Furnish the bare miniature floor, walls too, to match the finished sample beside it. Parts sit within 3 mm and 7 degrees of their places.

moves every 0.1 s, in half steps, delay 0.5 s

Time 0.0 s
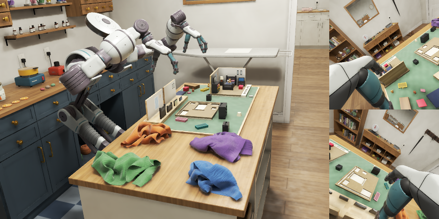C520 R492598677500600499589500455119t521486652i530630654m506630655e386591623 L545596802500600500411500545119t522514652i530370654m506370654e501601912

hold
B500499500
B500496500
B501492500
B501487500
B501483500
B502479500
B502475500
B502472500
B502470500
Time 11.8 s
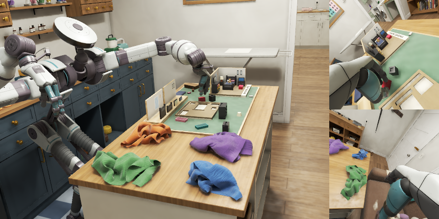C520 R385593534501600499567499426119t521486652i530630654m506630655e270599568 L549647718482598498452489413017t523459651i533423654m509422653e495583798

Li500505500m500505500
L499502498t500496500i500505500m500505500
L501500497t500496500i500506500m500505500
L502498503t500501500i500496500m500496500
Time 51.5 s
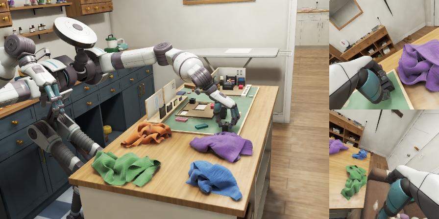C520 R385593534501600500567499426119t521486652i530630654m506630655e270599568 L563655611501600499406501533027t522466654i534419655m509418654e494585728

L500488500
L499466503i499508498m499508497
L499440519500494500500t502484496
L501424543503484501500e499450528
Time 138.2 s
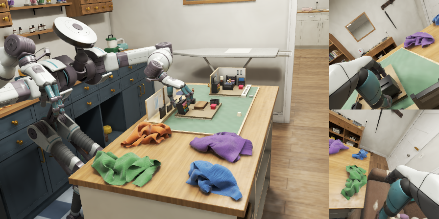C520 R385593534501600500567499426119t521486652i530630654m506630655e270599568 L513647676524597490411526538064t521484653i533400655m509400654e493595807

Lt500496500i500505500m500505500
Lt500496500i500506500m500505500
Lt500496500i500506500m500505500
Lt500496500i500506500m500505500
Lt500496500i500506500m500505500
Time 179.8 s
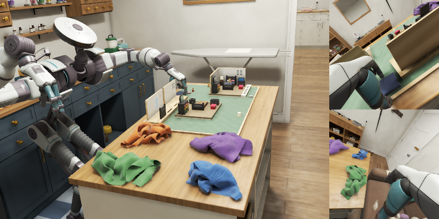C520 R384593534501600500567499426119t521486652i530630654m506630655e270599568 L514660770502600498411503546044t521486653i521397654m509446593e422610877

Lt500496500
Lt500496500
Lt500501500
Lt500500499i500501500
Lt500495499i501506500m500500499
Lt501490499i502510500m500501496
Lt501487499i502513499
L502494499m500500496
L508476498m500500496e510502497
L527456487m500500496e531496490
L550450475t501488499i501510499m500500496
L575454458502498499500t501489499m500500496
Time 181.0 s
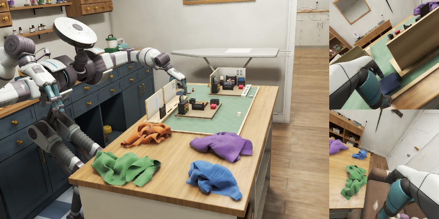C520 R384593534501600500567499426119t521486652i530630654m506630655e270599568 L514660770502600498411503546039t521483653i521400655m509446590e422610877

L596464442i501511499m500500496
L603474427500498500500m500500496
L598482413499498498500
L584484403499496498500i501511499m500499498e603450422
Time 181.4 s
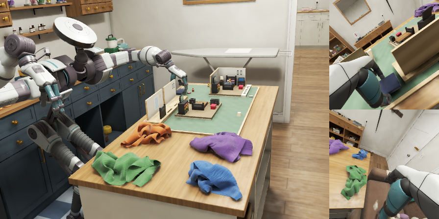C520 R384593534501600499567499426119t521486652i530630654m506630655e270599568 L517654768502600498411503546031t521478653i522406654m509446586e424610876

L568484391501496497500e599450415
L549484381501496497500e594454409
L528486373499496498500e584458408
L509486372e573462409
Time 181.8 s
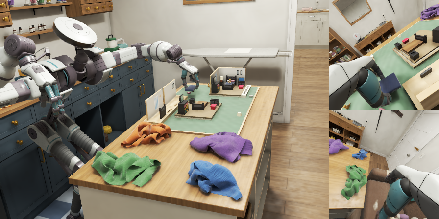C520 R385593534501600499567499426119t521486652i530630654m506630655e270599568 L537647755501600498410502544031t522478653i522406654m509446581e445601866

L491488377499498498500e563470415
L478490386499498498500e552474421
L472490401499498498500e542478431
L472496422e530482447
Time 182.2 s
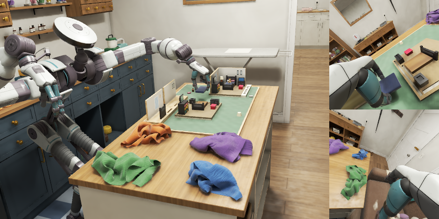C520 R385593534501600499567499426119t521486652i530630654m506630655e270599568 L550644732501600499409502542031t522478653i522406654m509445579e466590848

L476500440e522488458
L482506460e516496471
L490510478e507496484
L495508491e503500494
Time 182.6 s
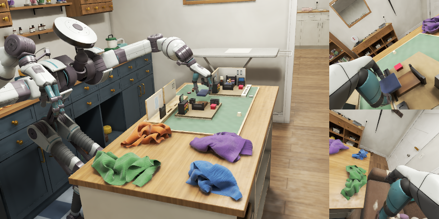C520 R385593534501600499567499426119t521486652i530630654m506630655e270599568 L547641707502600498409502540031t522478653i522406654m509445579e480583830

L498504497
L499500498
hold
Lt499489498m500499499
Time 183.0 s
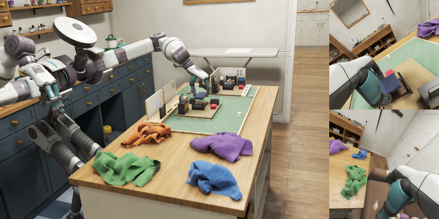C520 R385593534501600500567499426119t521486652i530630654m506630655e270599568 L543642695502600498408503540031t522478653i522406654m509445579e486580820

hold
hold
L500500500500498500500
hold
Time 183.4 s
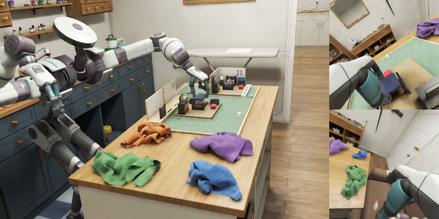C520 R385593534501600500567499426119t521486652i530630654m506630655e270599569 L542643694502600498408503540031t522478653i522406654m509445579e486580819

L500500500
hold
hold
L498512501500502500500
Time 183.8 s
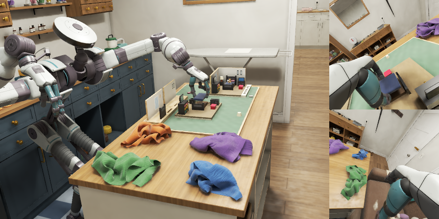C520 R385593534501600500567499426119t521486652i530630654m506630655e270599569 L542643694502600498408503540032t520477653i522406655m509444578e486581819

L497526499
L497528499500502500500t502489499
L500522500
L500518500
L500518500
L500514500
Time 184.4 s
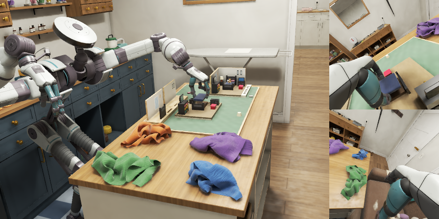C520 R384593534501600500567499426119t521486652i530630654m506630655e270599569 L542644694502600498408503540032t520477653i522406655m509444578e486581819

L500512500
L500508500
L500506500
hold
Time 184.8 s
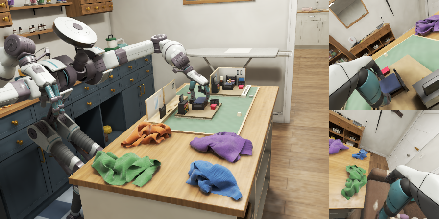C520 R385593534501600500567499426119t521486652i530630654m506630655e270599569 L542649694502600498409503541032t521478653i522406655m509444578e487583819

hold
hold
Lt500495499i501506499
Lt499500500i500501500
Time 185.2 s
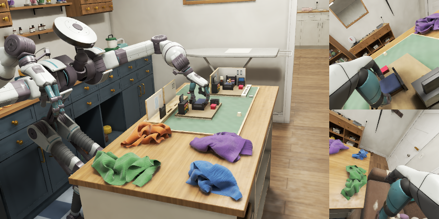C520 R385593534501600500567499426119t521486652i530630654m506630655e270599569 L542651694502600498409503541032t521478653i522406655m509444578e487584819

Lt500501500i500499500
hold
Lt501500500i500499500
Lt500501500i500499500
Lt500505500i500495500m500500501
Lt500508500i500492500m500501506
Lt500506500i500494500m500500507
Li500498500m500500507
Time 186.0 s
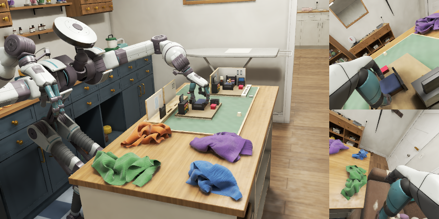C520 R385593534501600500567499426119t521486652i530630654m506630655e270599569 L542651694502600498409503541035t521479653i522405655m509444578e487585819

Lm500500507
Lm500501506
Lm500501505
Lm500500503
